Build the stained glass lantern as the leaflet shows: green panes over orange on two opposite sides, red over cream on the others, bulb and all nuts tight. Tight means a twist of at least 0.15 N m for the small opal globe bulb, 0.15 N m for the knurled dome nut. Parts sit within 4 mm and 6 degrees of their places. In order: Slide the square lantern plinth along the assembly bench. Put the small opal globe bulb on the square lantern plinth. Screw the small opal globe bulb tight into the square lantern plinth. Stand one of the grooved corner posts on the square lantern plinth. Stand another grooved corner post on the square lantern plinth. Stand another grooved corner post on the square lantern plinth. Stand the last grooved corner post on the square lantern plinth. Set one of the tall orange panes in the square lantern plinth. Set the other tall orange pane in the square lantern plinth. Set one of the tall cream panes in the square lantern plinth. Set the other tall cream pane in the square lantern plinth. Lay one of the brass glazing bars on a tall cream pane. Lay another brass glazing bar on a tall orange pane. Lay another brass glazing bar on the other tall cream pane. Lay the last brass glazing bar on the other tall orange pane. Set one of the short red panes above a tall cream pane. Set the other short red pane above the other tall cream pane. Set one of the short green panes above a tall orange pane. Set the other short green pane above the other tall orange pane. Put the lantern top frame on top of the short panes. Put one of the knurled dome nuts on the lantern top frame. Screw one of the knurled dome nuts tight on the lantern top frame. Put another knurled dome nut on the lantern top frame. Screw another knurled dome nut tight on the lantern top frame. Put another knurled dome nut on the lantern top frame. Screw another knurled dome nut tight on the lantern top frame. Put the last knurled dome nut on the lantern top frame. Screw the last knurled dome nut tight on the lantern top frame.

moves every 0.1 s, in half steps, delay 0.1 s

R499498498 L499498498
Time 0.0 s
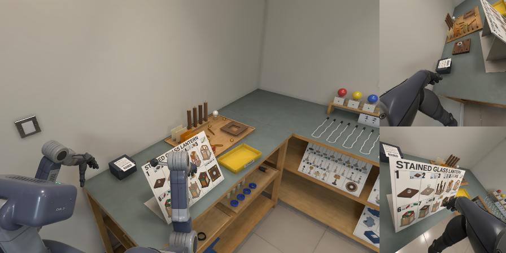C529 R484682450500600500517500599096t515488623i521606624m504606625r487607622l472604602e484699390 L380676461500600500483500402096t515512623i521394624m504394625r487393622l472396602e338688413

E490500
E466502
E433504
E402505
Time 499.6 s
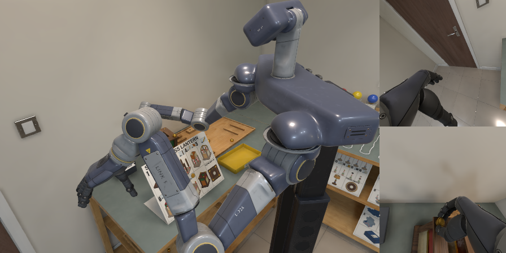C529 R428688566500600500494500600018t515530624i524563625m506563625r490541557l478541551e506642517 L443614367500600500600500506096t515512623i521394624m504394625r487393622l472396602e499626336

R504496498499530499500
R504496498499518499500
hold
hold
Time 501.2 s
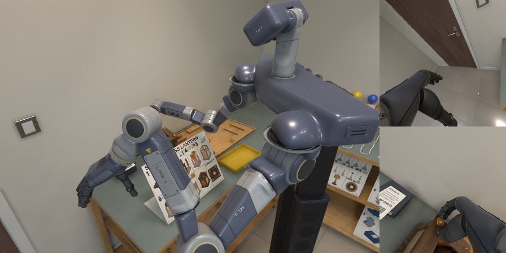C529 R428688566501600500424500565027t515526625i524568626m506568625r490541558l478540552e521648522 L443614367500600500600500506096t515512623i521394624m504394625r487393622l472396602e499626336

R503498500499430501500l500500503
R503498500499434501500r500499505l500500503
R501498499499442501500r500500502l500500502
R503498497500450500500t501505500i500495500m500496500r500500502l501500502
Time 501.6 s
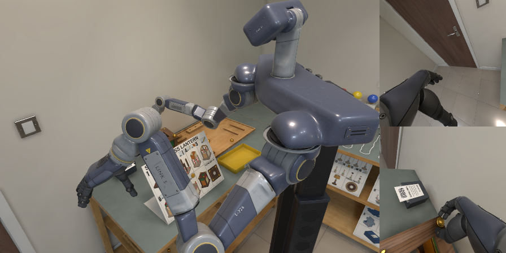C529 R428688566500600500401500517027t514526625i524568626m506568625r490540564l478539557e521644527 L443614367500600500600500506096t515512623i521394624m504394625r487393622l472396602e499626336

R503498497500466500500t501506500i500494500m500495500
R501496499501482501500m501495500l500500501
Rt500504499i500499499m500499499
R504498498500504500500t500508497i499497498m500498498r500500498l500500498
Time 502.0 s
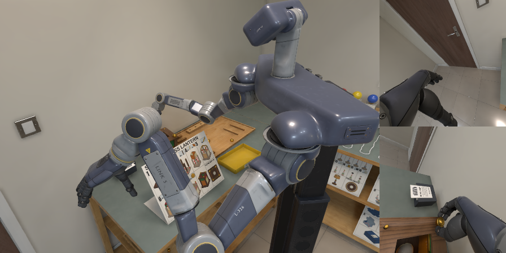C529 R428688566500600500400500490020t515529625i524564626m506564626r490540566l479539559e518640529 L442614367500600500600500506096t515512623i521394624m504394625r487393622l472396602e499626336

R504498498500516500500t500511496i499496498m500497498r500500497
R501496499500526500500t501510497i499495499l501500497e514512497
R501496499500538500500m500496499r500500497l501501497
R501496499500550500500i499495499r500500497
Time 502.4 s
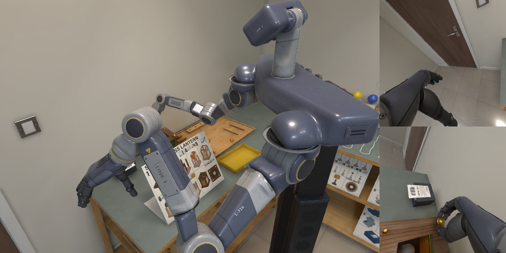C529 R428688566500600500400500500018t514531624i524564625m506564625r490540564l479539557e520642529 L443614367500600500600500506096t515512623i521394624m504394625r487393622l472396602e499626336

R503496497500558500500r500500497l500500498
R503496497500560500500r500500497l500500498
R500498497500562500500
R501496499500566500500m500496498r500501497l500501498
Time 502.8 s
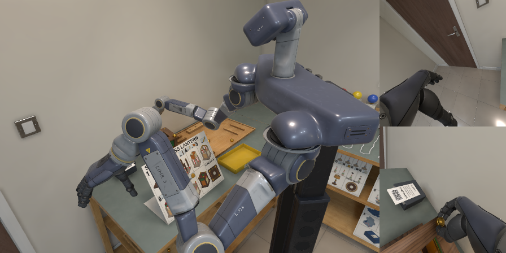C529 R428688566500600500409500541018t514530624i524564625m506564625r491540560l479540554e523647525 L443614367500600500600500506096t515512623i521394624m504394625r487393622l472396602e499626336

R503496497500568500500
R501498499501570499500
R501498499501574499500t503510498r499501499l500501499
R501496499500576500500e447474491
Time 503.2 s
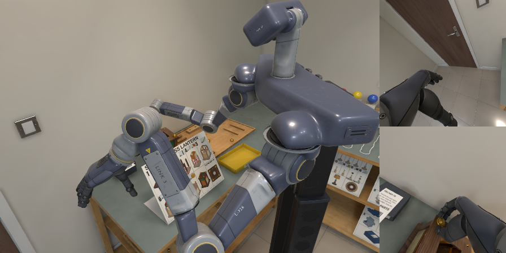C529 R428688566500600499435500576018t514530624i524563625m506564625r491541558l479541552e518648521 L443614367500600500600500506096t515512623i521394624m504394625r487393622l472396602e499626336

R501496499500576500500
R503496500501574499500r500501499l500500499
R503496497501564499500
R503496497500548500500
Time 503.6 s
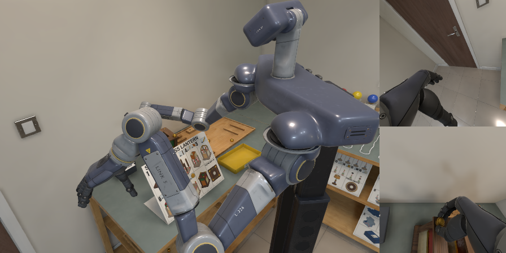C529 R428688566500600500493500600018t515530624i524563625m506564624r490542557l478542551e507642518 L443614367500600500600500506096t515512623i521394624m504394625r487393622l472396602e499626336

R504496498500530500500
R504496498500516500500
R504496498500508500500
hold
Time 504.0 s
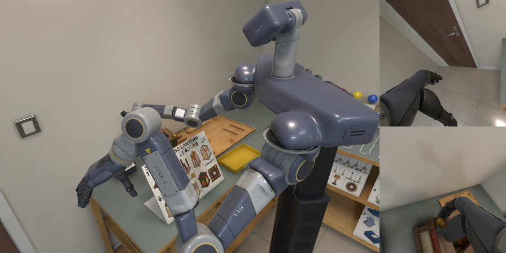C529 R428688566500600500518500598018t515530624i524564625m506564624r490542556l478542551e499636516 L442614367500600500600500506096t515512623i521394624m504394625r487393622l472396602e499626336

hold
R501496499500496500500t501508498i499496499m500497499r500501500
R501496499500490500500t500503500i500499500m500499500r500501500
R504496498500478500500t500499500i500501500m500501500r500499500
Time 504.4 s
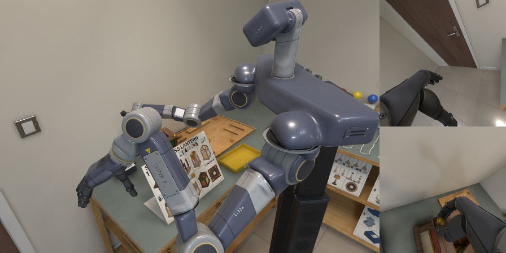C529 R428688566500600500520500598018t515530624i524564625m506564625r490542556l478542551e499636516 L443614367500600500600500506096t515512623i521394624m504394625r487393622l472396602e499626336

R504498498500464500500t500498500i500502500m500502500r500499500
R501500499500444500500t500497500i500503500m500504500
R501500499500426500500i500503500e561538517
R504498498500418500500t500498500m500501500
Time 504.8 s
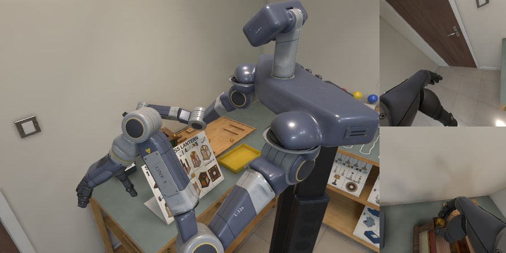C529 R427688566500600500491500600023t515528625i524566625m506566625r490542556l478542551e507642518 L443614367500600500600500506096t515512623i521394624m504394625r487393622l472396602e499626336

R504498498500416500500
R503500497500418500500r500499502l500499502
R501500499499422501500m500501500r500499504l500499503
R501498499499424501500l501498506e525492526
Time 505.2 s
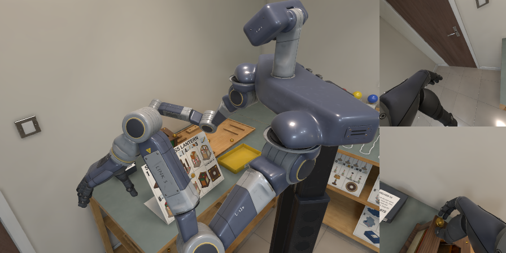C529 R428688566501600501434500575027t515526625i524568626m506567625r490542557l478541551e519648521 L443614367500600500600500506096t515512623i521394624m504394625r487393622l472396602e499626336

R503498500499426501500r500499506l500500504
R503498500499430501500l500500502
R503498497499434501500r500500504l500500502
R503496497500442500500r500500502
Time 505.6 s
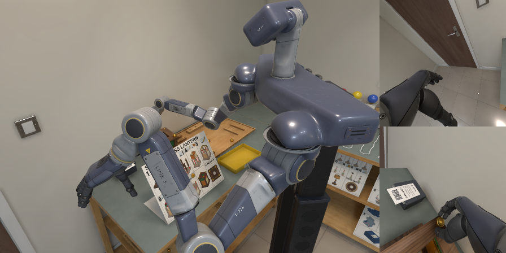C529 R428688566500600500406500535027t515526625i524568626m506568625r490540562l478540556e523646526 L443614367500600500600500506096t515512623i521394624m504394625r487393622l472396602e499626336

R501496499500452500500t500505500i500495500m500497501r500500502l501499503
R501498499499466501500t500506500m500496501
R503498497499482501500i500495500m500495500
Rt500503499i500499499m500499499
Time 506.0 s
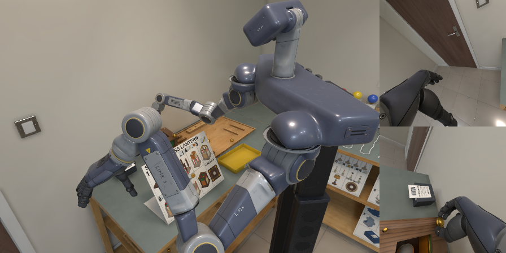C529 R428688566500600500400500493022t515528625i524565626m506566626r490540566l479539559e519640530 L443614367500600500600500506096t515512623i521394624m504394625r487393622l472396602e499626336

R501498499500504500500t500506498i499497499m500498499r500500499l500500499
R503498500501514499500t501511496i499495498m500497498r500500497l500500497
R503496497501526501500t501512497l501500497
R501498499501540501500i499494499m500496499r500500497
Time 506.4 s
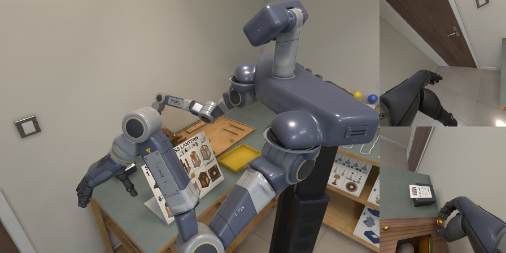C529 R428688566500600500400500493020t515529624i524564625m506564625r490540566l479539559e519640530 L443614367500600500600500506096t515512623i521394624m504394625r487393622l472396602e499626336

R501496499500550500500r500500497l501501498
R501496499500556500500l500500498
R501498499500560500500r500500497l500500498
R501498499500562500500r500500497l500500498e497510486
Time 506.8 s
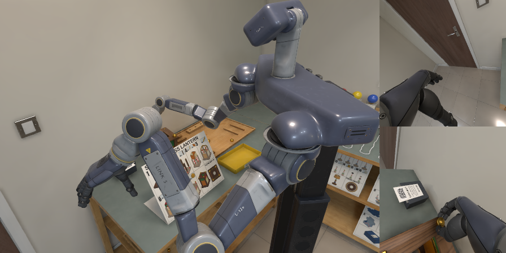C529 R428688566500600500405500530018t514530624i524563626m507564625r490540561l479540555e523646526 L443614367500600500600500506096t515512623i521394624m504394625r487393622l472396602e499626336

R501498499501564499500
R501498499501566499500t503511497r500501498l500501498
R503498497500570500500
R503498497500574500500
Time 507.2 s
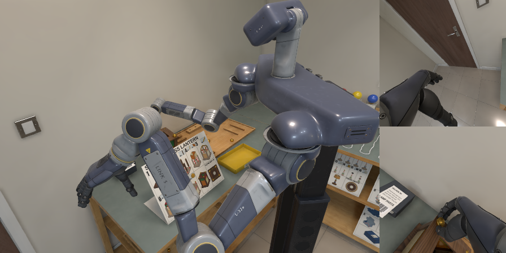C529 R428688566500600500430500571018t514530624i524563626m507564625r491540558l479540553e521648522 L443614367500600500600500506096t515512623i521394624m504394625r487393622l472396602e499626336

R503498500500576500500m499496498r499501499l500501499
R503498500500576500500
R503498500501574499500
R503496497501562499500i499494498r500501499l500501499
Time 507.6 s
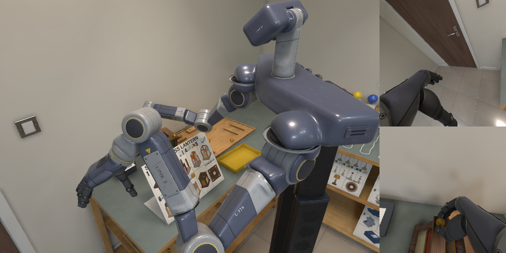C529 R428688566499600500479500598018t515530624i524563626m506564625r490541557l478541552e510644518 L443614367500600500600500506096t515512623i521394624m504394625r487393622l472396602e499626336

R503496497500548500500
R504498498500530500500
R504496498500516500500
hold
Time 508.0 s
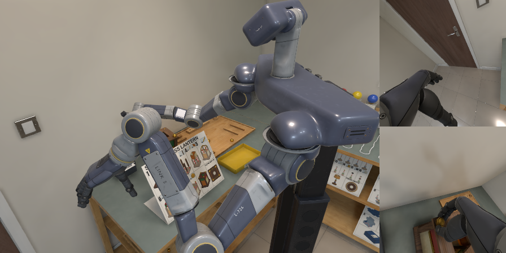C529 R428688566500600500516500599018t515530624i524563625m506564625r490542556l478542551e500637515 L442614367500600500600500506096t515512623i521394624m504394625r487393622l472396602e499626336

R504496498500502500500
hold
hold
R501498499500496500500t501506499i500497499m500498500
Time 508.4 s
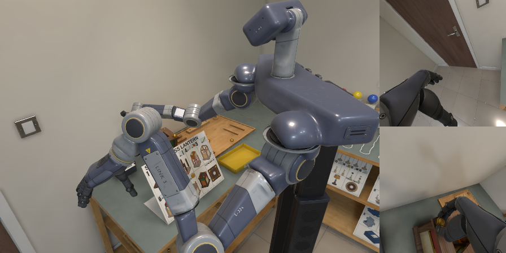C529 R428688566500600500519500598018t515530624i524563625m506564625r490542556l478542551e499636515 L443614367500600500600500506096t515512623i521394624m504394625r487393622l472396602e499626336

R501498499500490500500t500499500i500499500m500499500
R504496498500478500500t500498500i500502500m500502500e522514512
R503498500500462500500t500498500i500503500m500503500
R503500500499434501500t500497500i500504500m500504500
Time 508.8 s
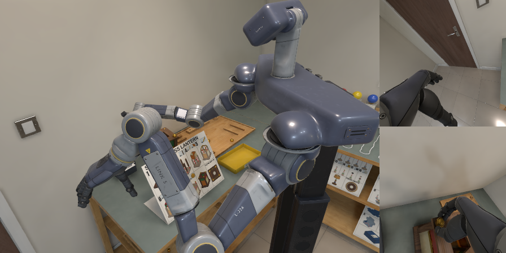C529 R428687566500600500507500600021t515528625i524564626m506565625r490542556l478542551e502638517 L443614367500600500600500506096t515512623i521394624m504394625r487393622l472396602e499626336

R504500498499410501500m500502500
R504498498500400500500
R503498497500398500500r500498503l500499501e559520523
R501498499499402501500m500501500r500498506l501498505
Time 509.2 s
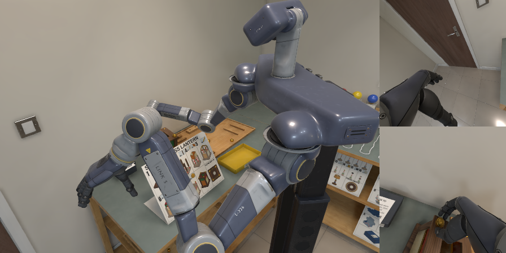C529 R428688566501600500443501582027t515526625i524568626m506567625r490542556l478542551e516647520 L443614367500600500600500506096t515512623i521394624m504394625r487393622l472396602e499626336

R501498499499408501500m501501500r500500505l500498504
R500496500500412503500r500500503l501498506
R501498499500418503500r500500502
R501496499499432501500r500500502l501499504
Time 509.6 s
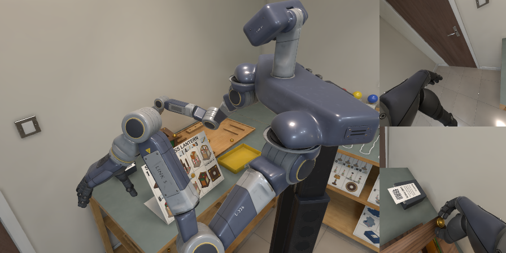C529 R428688566501600500406501534028t515525625i524568626m506568625r490541562l478540556e523646526 L443614367500600500600500506096t515512623i521394624m504394625r487393622l472396602e499626336

R503496500499448501500t500505500i500495500m500496501r500500504l500500502
R501496499499466501500t500506500i500494500
R503498497499480501500m500495500
R501498496500494500500t500503499i500499499m500499499
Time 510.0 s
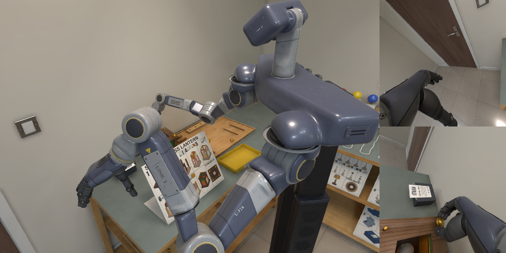C529 R428688566500600500400500492021t515528625i524564626m506565626r490540566l479539559e519640530 L443614367500600500600500506096t515512623i521394624m504394625r487393622l472396602e499626336

R503498497500504500500t500507497i499497498m500498498r500500498l500500499
R501498499500516500500t500511496i499495498m500497498r500500497l501500497
R503496500500526500500
R503496497500538500500t501510498m499496499r500500497l501501497e518518492
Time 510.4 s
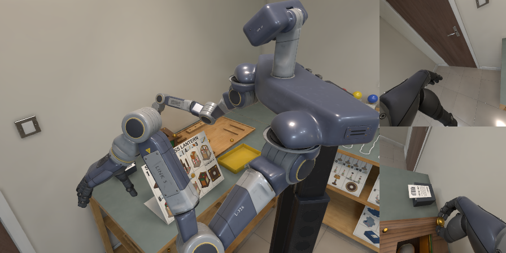C529 R428688566500600500400500499019t515530624i524563625m507564625r490540564l479539558e519641529 L443614367500600500600500506096t515512623i521394624m504394625r487393622l472396602e499626336

R501496499501550501500t502510498i499495499r500500497l501500497
R501496499501556501500t503506499i499497499m500497499l500500498
R501496499500558500500t503507498r500500497l500500498
R500498497500562500500t502508498i499495499l500500498
